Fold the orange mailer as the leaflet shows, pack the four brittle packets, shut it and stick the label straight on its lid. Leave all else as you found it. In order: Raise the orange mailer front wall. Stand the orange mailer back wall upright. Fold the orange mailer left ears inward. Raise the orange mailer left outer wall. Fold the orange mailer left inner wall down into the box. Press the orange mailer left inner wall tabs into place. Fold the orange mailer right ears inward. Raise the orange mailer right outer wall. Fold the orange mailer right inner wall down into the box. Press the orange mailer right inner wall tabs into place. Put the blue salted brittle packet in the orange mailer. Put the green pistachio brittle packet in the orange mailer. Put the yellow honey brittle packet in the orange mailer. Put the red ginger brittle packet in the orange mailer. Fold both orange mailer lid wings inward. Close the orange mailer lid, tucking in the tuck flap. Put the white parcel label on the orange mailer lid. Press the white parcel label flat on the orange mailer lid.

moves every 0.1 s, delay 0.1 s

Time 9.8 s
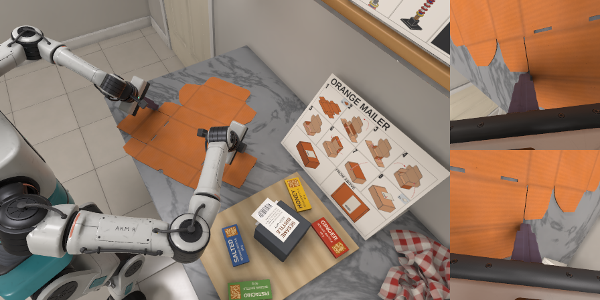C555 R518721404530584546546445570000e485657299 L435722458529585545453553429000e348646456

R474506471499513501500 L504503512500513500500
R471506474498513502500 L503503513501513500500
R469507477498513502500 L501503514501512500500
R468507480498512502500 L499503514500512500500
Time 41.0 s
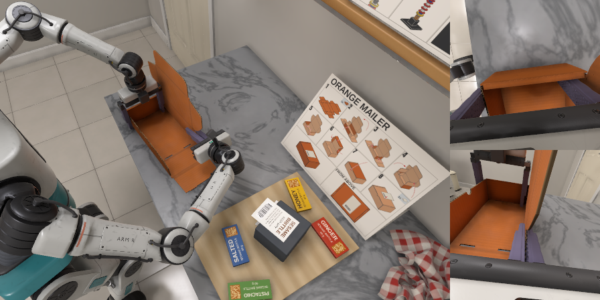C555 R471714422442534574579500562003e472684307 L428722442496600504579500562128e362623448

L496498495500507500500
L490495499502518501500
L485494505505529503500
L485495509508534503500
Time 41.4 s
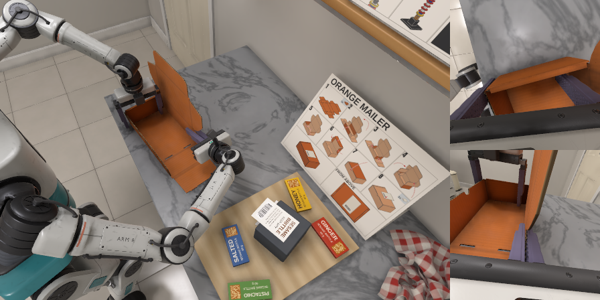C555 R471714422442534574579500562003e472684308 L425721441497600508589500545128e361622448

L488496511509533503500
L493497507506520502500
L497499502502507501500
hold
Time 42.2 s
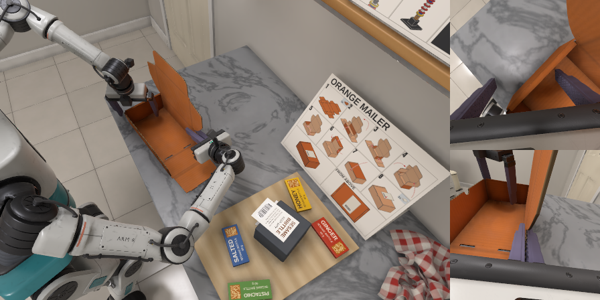C555 R471714422442534574578500562003e472684308 L421719447504596527599500486128e357616448

L509496508513534496500e487499507
L506496508512534494467e476508515
L502497508512534493500e466511519
L502496508511534494500e463514518
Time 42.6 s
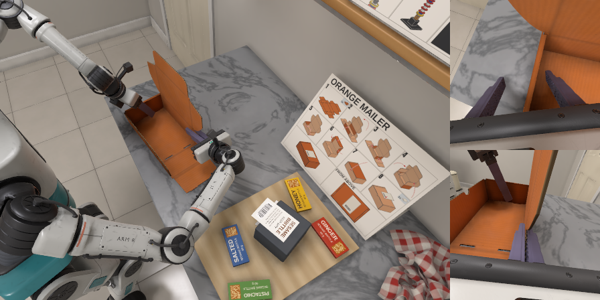C555 R471714422442534574578500562003e472684308 L424717450525590536583500444088e351616452

L504495507510534498500e466516515
L506493503513532503500e482507507
L508491500517530507500e500496499
L509490497519529510500e509495496
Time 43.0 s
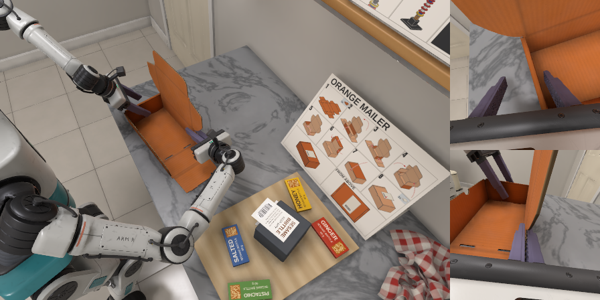C555 R471713422442534574578500562003e472684308 L426714452544583536539518410080e339620457

L509490496520529512500e513492494
L509491495519528513500e513492494
L509491496519527513500e512493494
L508492495519527513500
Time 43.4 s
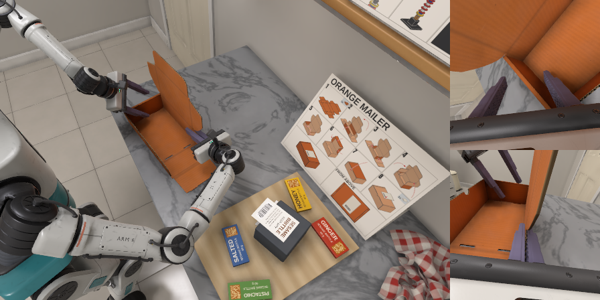C555 R471714422442534574578500562003e472684308 L430710450545580540493548413080e344617455

L506495496518526513500e512492493
L503499499516523512500e506498497
L500503503512520512500e501502500
L499507503505512509500e498506503
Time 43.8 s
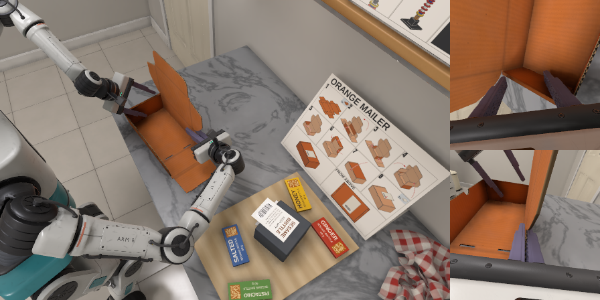C555 R471714422442534574579500562003e472684308 L432709449545578543454562436080e348615453

L497511505498502506500e500510503
L497513505497498504500e500508503
L497514504498498504500e502508502
L497515504e503507501
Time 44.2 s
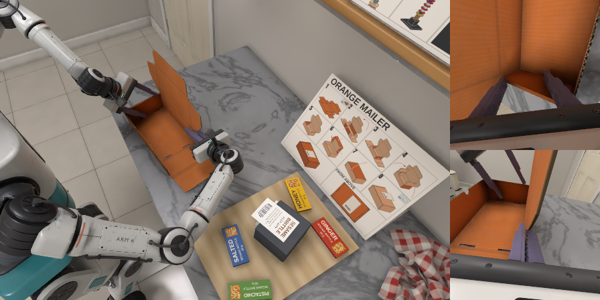C555 R470713422442534574579500561003e472684308 L432710449543580541450559437081e347617454

L498513502e503504500
L500505499499499501500e503501499
L501498497499497498500e501499499
L501495496494489492500
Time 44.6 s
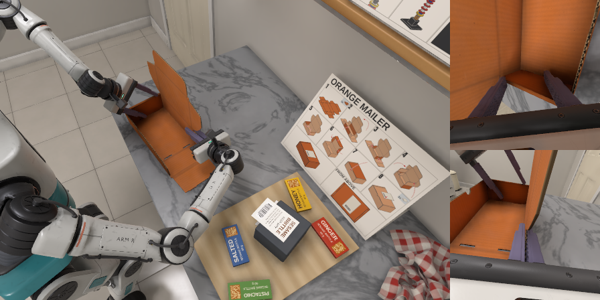C555 R471714422442534574578500562003e472684308 L433710449544579543452561437080e348618454

L499495498489480487500
L496499500485475484500
L494502499483473483500
L492504498482473482500e484520509
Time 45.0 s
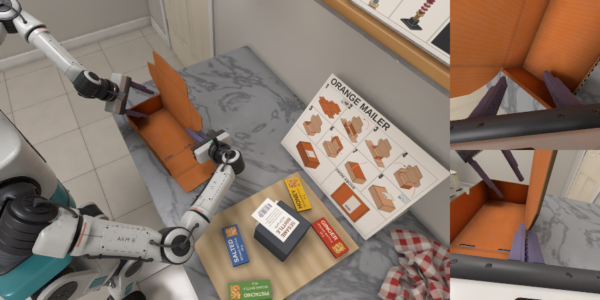C555 R471714422442534574578500562003e472684308 L431709448547578542492551415080e343625457

L492505498483474482500e484520508
L493505498486479486500
L494505498489484489500
L495504498491486491500
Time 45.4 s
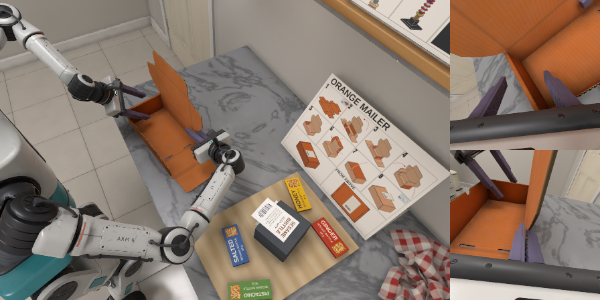C555 R471714422442534574578500562003e472684308 L428711447550576541531529409080e337633460

L495505497490485491500
L494507496487481487500e493515502
L493508495486478484500e493516501
L495505497491485489500
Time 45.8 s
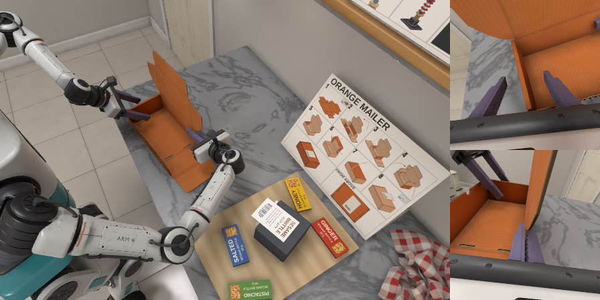C555 R471713422442534574578500562003e472684308 L425714445553574542559504419080e334640461

L498502499
hold
hold
L500500500500500500460
L500500500500500500460
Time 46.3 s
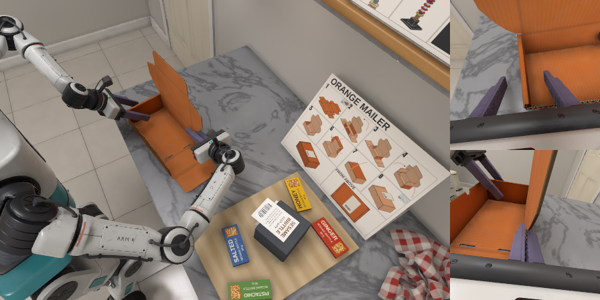C555 R471714422442534574578500562003e472684308 L425715445553573543562500422080e333641461

L500500500500500500460
L500500500500500500460
L500500500500500500460
L500500500500500500460
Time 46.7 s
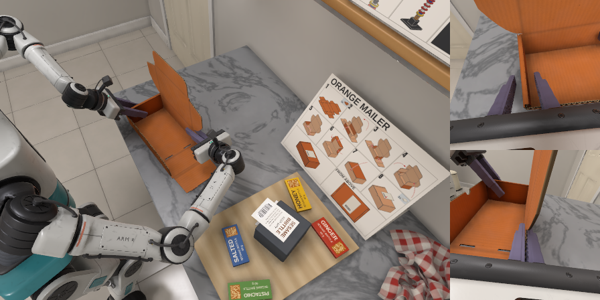C555 R471714422442534574578500562003e472684308 L425715445553573543563500422040e333641461

hold
hold
hold
hold
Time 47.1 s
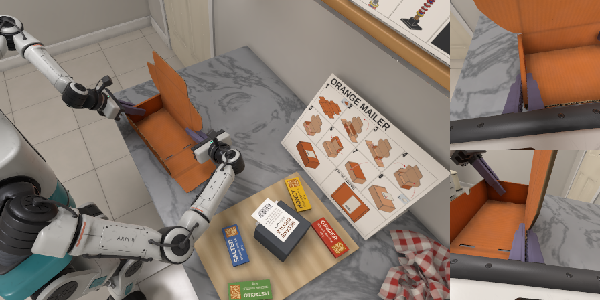C555 R471714422442534574578500562003e472684308 L425715445554573542562500422009e333641461

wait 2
R500500500500500499540
R500500500500500499540
R500500500500500500540
R500501500500500500540
R500500500500500499540
R500500500499500499540
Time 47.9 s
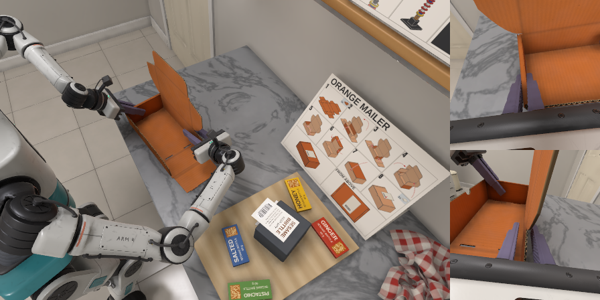C555 R471714422442534574578500562043e472684308 L425715445553573542562500422009e333641461

R500500500499500500540
R500500500500500500540
R500500500500500500539
hold
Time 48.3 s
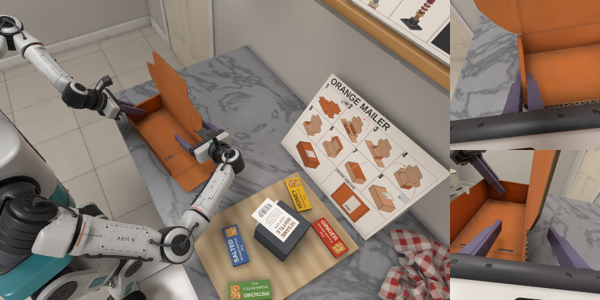C555 R471714422442534574578500562120e472684308 L425715445553573542562500422009e333641461

hold
hold
R504501492499497499500
R509502477496492496500
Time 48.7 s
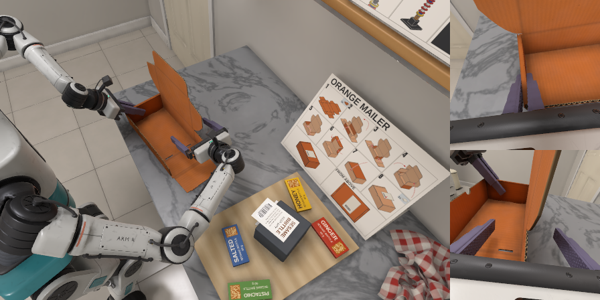C555 R471714421441535572577500564128e473683308 L425715445553573542562500422009e333641461

R514502467493489493500
R515502464492489492500
R513503466493488493500
R510503471494487493500
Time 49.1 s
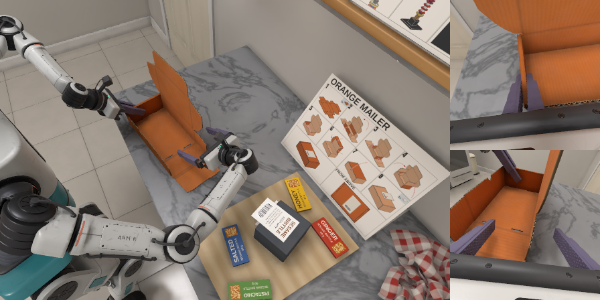C555 R477715406434549557565499576128e477676307 L425715445553573542562500422009e333641461

R508503477494487493500
R505503480495487494500
R496502480496488495500
R482501478498492497500
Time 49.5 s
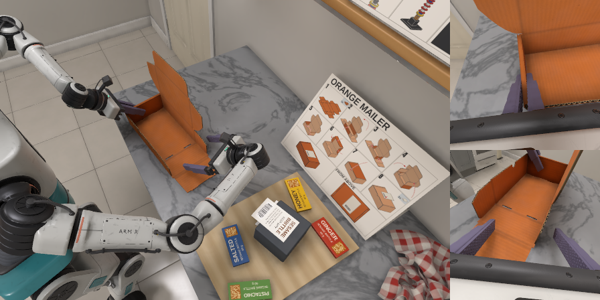C555 R480716397430558542552500586128e479672310 L425715445553573542562500422009e333641461

R473500477499496499500
R472500477
R476500482
R483500489500500501500
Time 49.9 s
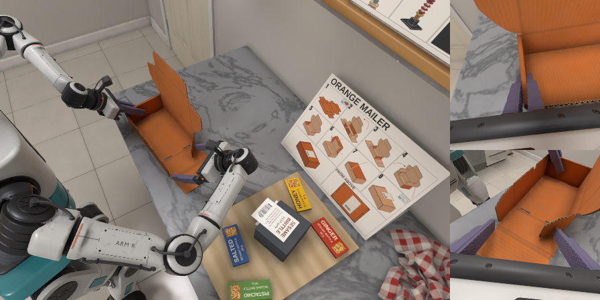C555 R468716387430560538547500588128e479673296 L425715445554573542561500421009e333641461

R489500497501505502500
R493500505501512503500
R497499510501516503500
R499499513502518502500
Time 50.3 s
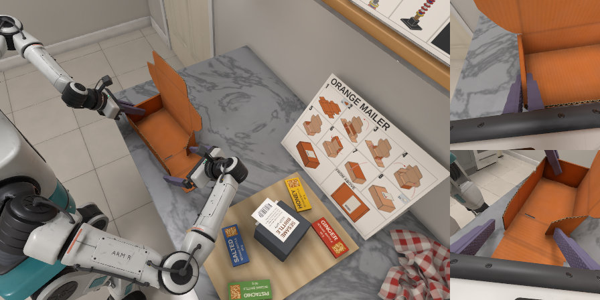C555 R465716388435558549561500579128e477673286 L425715445553573543562500422009e333641461

R500500511502514501500
hold
hold
hold
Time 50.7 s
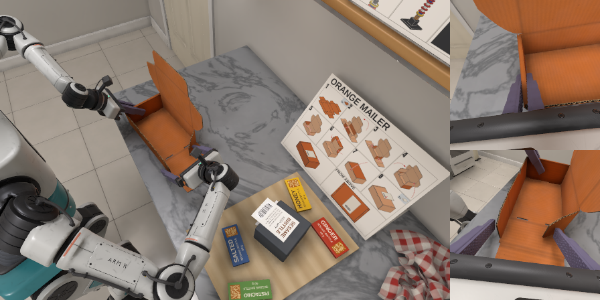C555 R465716391441556558570500571128e476673282 L425715445553573543563500422009e333641461

R500500500500500500500
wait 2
R502500504500506500460
R504500508500512500460
R505500508500509501460
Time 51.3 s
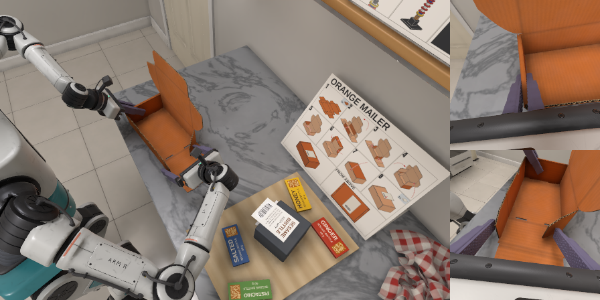C555 R465716392445556562575500566124e475672279 L425715445553573543562500422009e333641461

R506499507500503501490
R506499507500500500462
R504500507
R496500512
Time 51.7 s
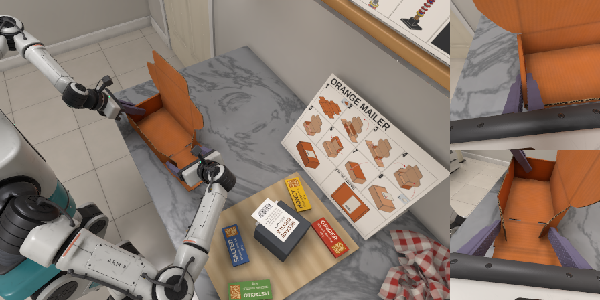C555 R468716395448556564578500563104e476673282 L425715445553573543563500423009e334641461

R487500518
R483500520
R482500520e502503512
R483500520
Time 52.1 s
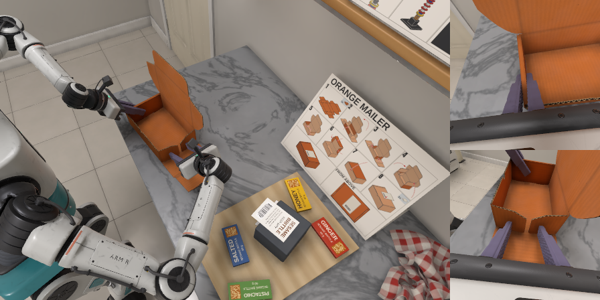C555 R463716401448556564578500563054e476675286 L425715445553573543563500422009e333641461

R484500519
R489500512 L501500499
hold
hold
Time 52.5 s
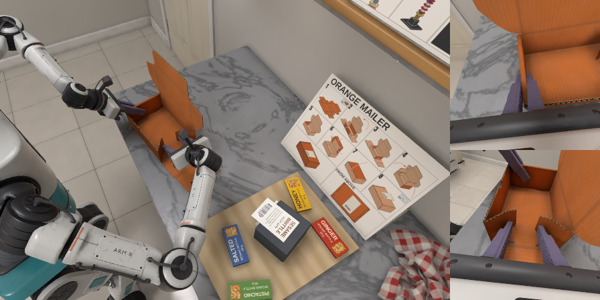C555 R457716408448556564578500563054e476676291 L425715445553573543563500422009e333641461

hold
R500500500500501500540
R500500500500501500540
R500500500500500500540
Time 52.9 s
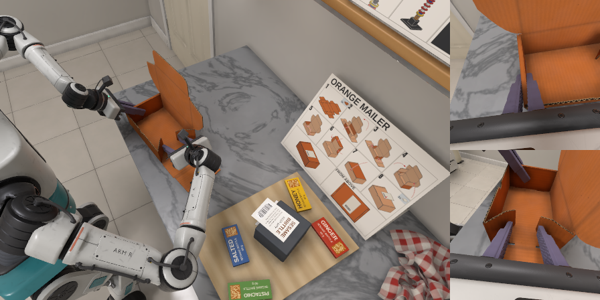C555 R457716408449556565578500562054e476676291 L425715445553573543563500422009e333641461

R500500500500500500540
R500500500500500500540
R500500500500500500537
hold
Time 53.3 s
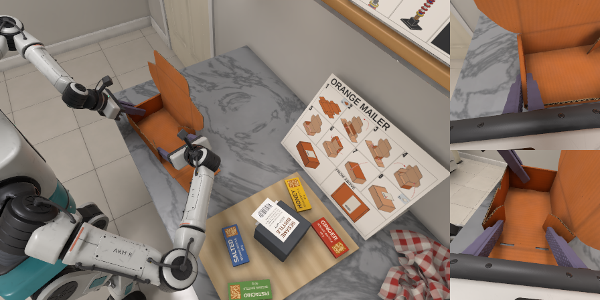C555 R457716408449556565579500562093e476676291 L425715445553573542562500422009e333641461

hold
hold
R499501499500499500500
hold
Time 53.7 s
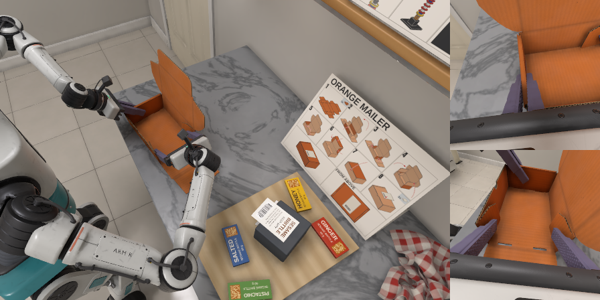C555 R457716409449556565579500562120e476676291 L425715445554573542562500421009e333641461

hold
R515499479500499500490
R531497459501499501490
R540493448500500499490
R533486450499499499460
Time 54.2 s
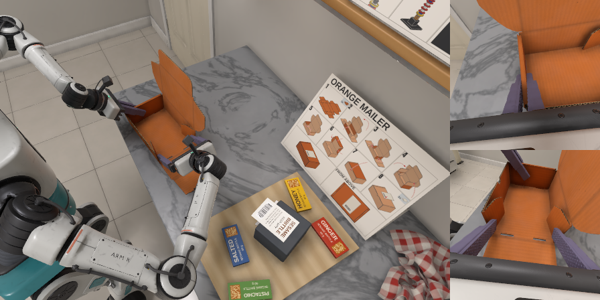C555 R466715397449555566579500562122e476672280 L425715445553573542562500422009e333641461

R532485451498499499464
R532485451498500499500 L500500500500500500500
R534486452 L499500501497500498500
R532488457 L498500502494500496500
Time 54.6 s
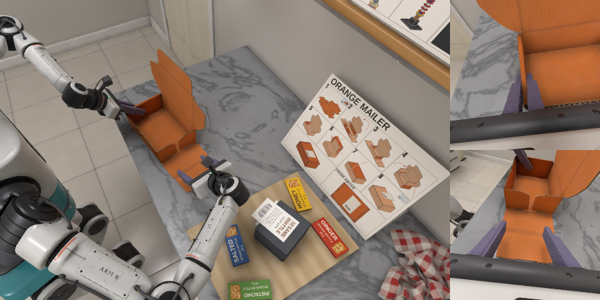C555 R480708376450558565579500562080e475660267 L425715445554573542562499422009e332641461

R520493474 L497500504490500493500
R506498492 L497500504488500490500
R496502504500499501500 L497500504488500490500
R491506512501500501500 L497499503489500492500
